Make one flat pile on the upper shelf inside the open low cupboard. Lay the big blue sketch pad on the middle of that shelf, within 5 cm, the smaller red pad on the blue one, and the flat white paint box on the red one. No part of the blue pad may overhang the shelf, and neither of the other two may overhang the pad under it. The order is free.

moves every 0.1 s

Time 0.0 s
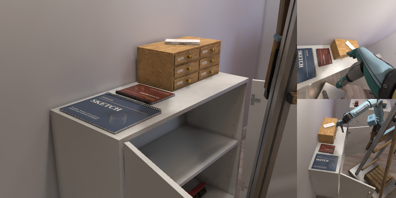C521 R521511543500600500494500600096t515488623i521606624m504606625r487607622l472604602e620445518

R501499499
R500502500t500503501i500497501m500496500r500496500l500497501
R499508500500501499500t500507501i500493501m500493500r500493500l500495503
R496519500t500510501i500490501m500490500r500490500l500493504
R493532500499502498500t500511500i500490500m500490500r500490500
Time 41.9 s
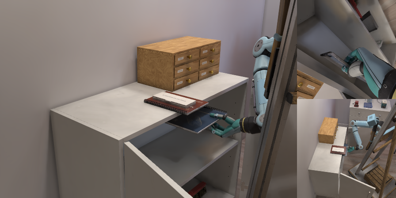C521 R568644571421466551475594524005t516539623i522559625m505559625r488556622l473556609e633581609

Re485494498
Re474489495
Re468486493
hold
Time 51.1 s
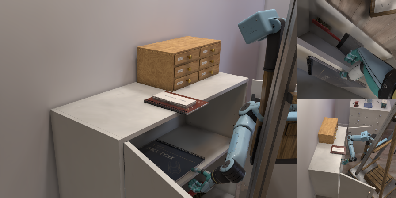C521 R553716571431505572504600497040t515519625i521574625m504575625r487575621l473577610e626658613

hold
hold
hold
R504499496500498500500t500503499i500499500m500499500r500498500
R508498492500497501500t500502499r500497500l500497500
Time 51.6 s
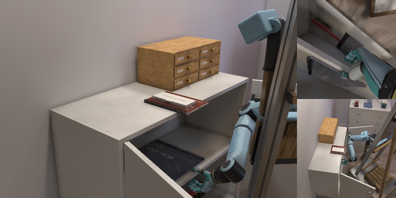C521 R553716571430505571504600497039t515521624i521574625m504574625r487574621l473576610e626658613

R515498485501494501500t500509499i500497500
R521498481502492502500t501517496i500493499m500497499
R520498481502491502500t502526492i500488497m500494498r500498500l500497500
R517499485502493501500i500489498m500493499r500499500l500499500
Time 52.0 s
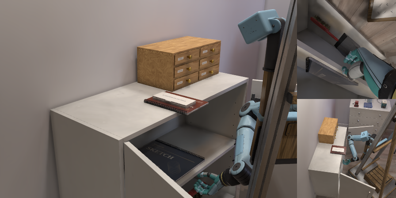C521 R559715565424502565502600498010t516542619i521564623m504570623r487571621l473573610e626658614

R510499491501496501500t499486504i500505502m500500502
R505499495
hold
Ri500502500
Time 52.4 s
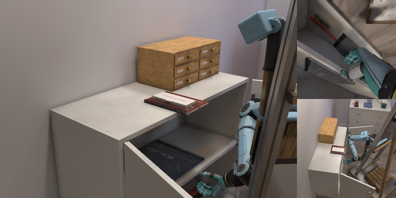C521 R561715563422502563501600499032t515524624i521571626m504571626r487571621l473573610e626658614

hold
hold
hold
hold
R499499500
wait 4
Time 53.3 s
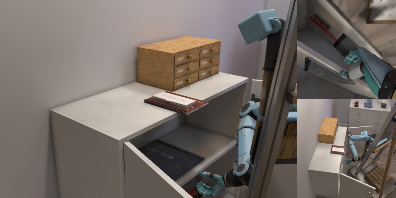C521 R560715563422502563501600499033t515523625i521571625m504571626r487571621l473573610e626658614

R500497499e497495500
R500493499e498491500
R500487499e499485499
R500482499e501480499
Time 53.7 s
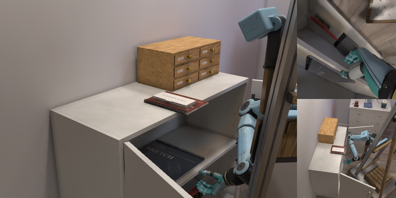C521 R560713563422502563501600499033t515523625i521571625m504571626r487571621l473573610e626656613

R500476499e502474498
R500471499e503470498
R501466499e503466499
R501465499e503465499
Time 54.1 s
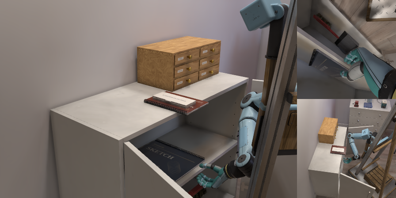C521 R560703563422502563501600499033t515523625i521571625m504571626r487571621l473573610e626646613

R500467499e503466499
R500469500e503467498
R500470500e503468498
R500472500e503469498
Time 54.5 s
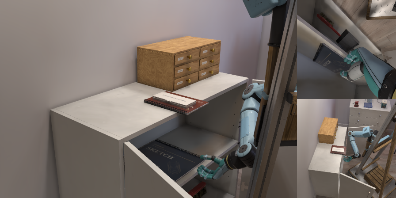C521 R560693563422502563501600499033t515523625i521571625m504571626r487571621l473573610e627635612

R500472499e503469498
R500471499e503469498
R500472499e503469498
R500471500e504469498
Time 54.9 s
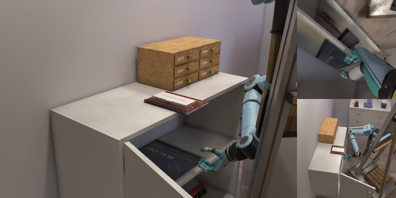C521 R560684563422502563501600499033t515523625i521571625m504571626r487571621l473573610e628625611

R500473500e504469498
R500472500e504468498
R500471500e503467498
R500471499e503467498
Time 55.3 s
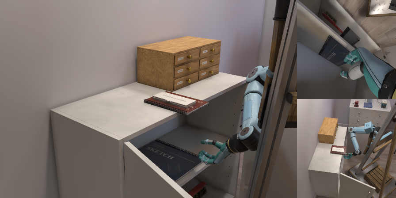C521 R560674563422501563501600499033t515523625i521571625m504571626r487571621l473573610e630614610

R501470499e503467498
R501471499e503468498
R500470500e503468498
R500471500e503469498
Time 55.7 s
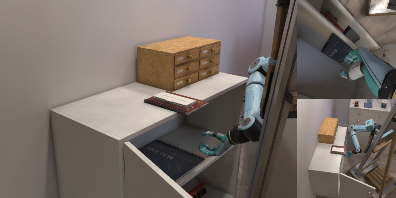C521 R560665563422502563501600499033t515523625i521571625m504571626r487571621l473573610e630604610

R500472500e503469498
R500473500e504470498
R500473500e504469498
R500474500e504469497
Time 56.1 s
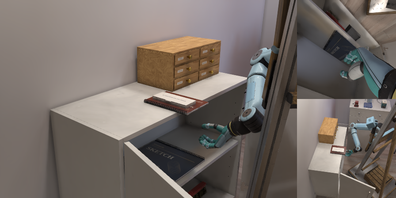C521 R560656563422502563501600499033t515523625i521571625m504571626r487571621l473573610e632594609

R500477500e503470496
R500482500e502476497
R500488500
hold
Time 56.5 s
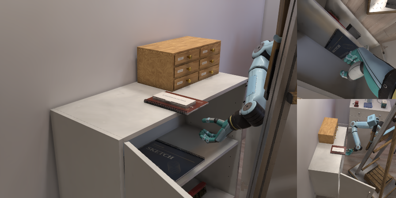C521 R560651563422501563501600499033t515523625i521571625m504571626r487571621l473573610e632585608

hold
hold
hold
R501495496501498501500t500502500i500499500m500498500
R502491492502497502500t500503500r500498500l500498500
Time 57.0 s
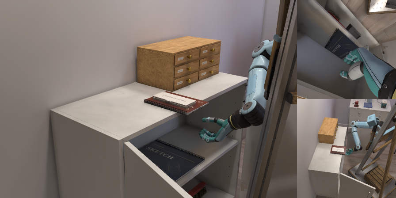C521 R560650563422501563501600499032t515524625i521570625m504571626r487571621l473573610e632585608

R504483484503495505500t501508498i500497499m500497499
R505474477504492508500t500501500i500499500m500499500
R506465470506490511500i500499500
R505457466508488513500e479495493
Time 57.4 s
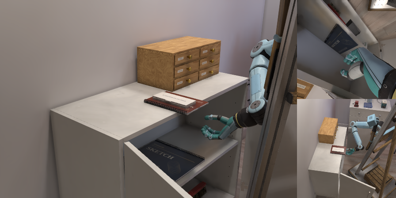C521 R561643556418493556493600503027t515527624i521569625m504568626r487569621l473571610e630584607

R502453467509489514500i500499500e473493492
R498453473509491514500e473492491
R492460484508495512500e477492493
R486469495506498510500
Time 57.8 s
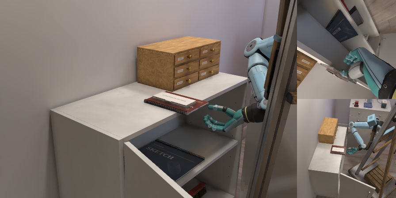C521 R561627547415475546478597511027t515526625i521568625m504569626r487569621l473571610e622582605

R480481506504502506500
R477491514502504503500
R478496515501505501500
R483498513
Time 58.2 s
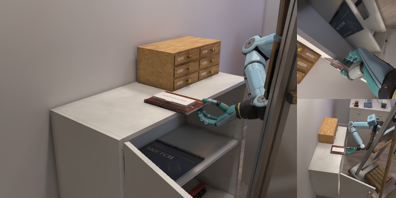C521 R554623550417469547473595515027t515526625i521568625m504569626r487569621l473571610e620580605

R490499508500502500500
hold
hold
hold
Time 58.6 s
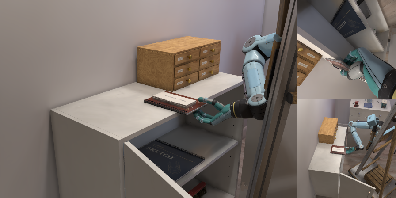C521 R551623552418469549474595516027t515526625i521568625m504569626r487569621l473571610e620579606

hold
Rt500504500i500497501m500496500r500497500l500497500
Rt500506500i500496501m500494500r500496500l500496500
Ri500495500m500494500r500496500l500495500
Rt500505500i500493500m499494500r500496500l500495500
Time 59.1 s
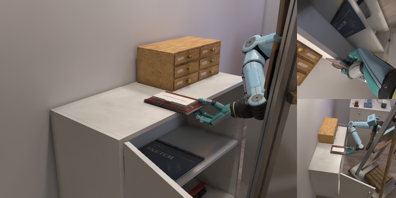C521 R551623552418469549474595516016t515531625i521563626m504562626r487565621l473566610e620579606

Rt500505500i500493500m499494500r500496500l500494500
Rt500505500i500493500m500494500r500496500l500494500
Rt500505500i500496499m500499499r500496500l500494500
Rt500501500i500496499m500498499r500495500l500494500
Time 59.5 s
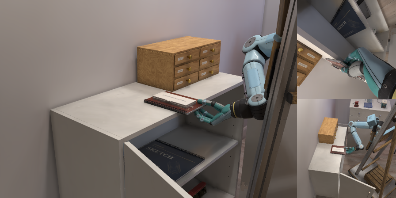C521 R551623552418469549474595516008t515536625i521558626m504559626r487560621l473559610e620579606

Rt501515494i499489496m500494497r500493500l500493500
Rt503528487i499482493m501490496r500492500
Rt505537479i499477489m501488494r501495498
Rt505536480r501494497
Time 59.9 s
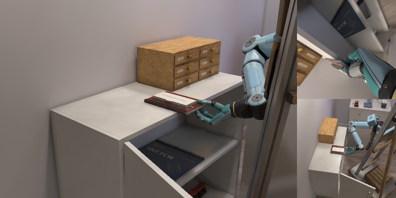C521 R551623552418470549474595516004t515538624i520556626m504557625r487556622l473553610e620579606

R500497499r501493497
R501495499i500478490m501489495r501495498
R501491498501500502500
R502486498e496494500
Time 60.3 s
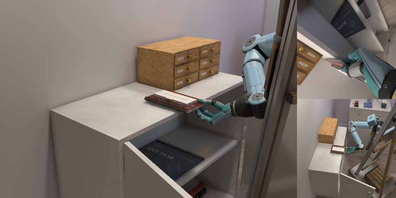C521 R552621552418469549474595516004t516538624i522557626m504557625r488556621l473553610e620578606

R502484497501500503500
R502485497501500503500
R502489498501500503500
R501493499
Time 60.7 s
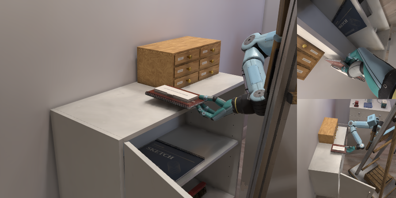C521 R552617551419468548472595517004t516538624i522557626m505557625r488556621l473553610e619577606

hold
hold
hold
R500499499501498502500t503535481l501499499
R500499499501496502500
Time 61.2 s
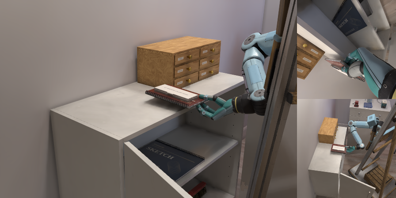C521 R552617551419467548471594517004t516538624i522557626m505557625r488556621l473553610e619576606

R500500500501493502500i497477489l501497499
R500501501501490501500l501499499
R500502501501486501500
R500502502501482502500
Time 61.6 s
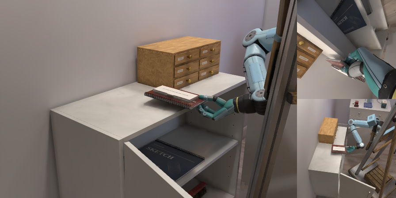C521 R552617551414466539469594515004t516538624i521557626m504557625r488555621l474552608e621571609

R502501502500480502500l500501500
R503500502500480501500e513458514
R505498502500480501500l499501500
R507496502501479501500
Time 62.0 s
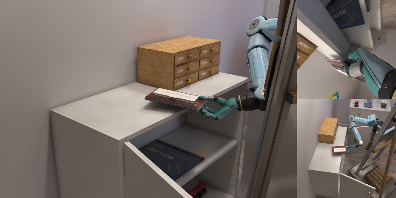C521 R552618551408465519466594507004t516538624i521557626m504557625r488555621l474553608e626558613

R510495501501479501500
R512494500501479500500
R514493498500479500500
R516492496500479500500
